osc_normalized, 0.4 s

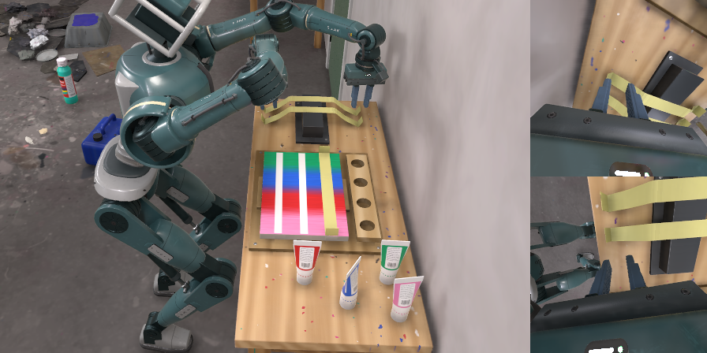R 310 76 95, 5 18 -98, 98 16 8, 26. L 580 96 95, -3 -1 -100, -98 -18 3, 26. Base. Camera 345 -1282 957, -2 77 -64, 100 4 1

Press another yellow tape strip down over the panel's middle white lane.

[-0.090, 0.224, -0.184, 0.037, -0.019, -0.204, 0.52, 0.069, 0.142, -0.181, 0.006, 0.004, -0.222, 0.52, 0.000, 0.000, 0.000]
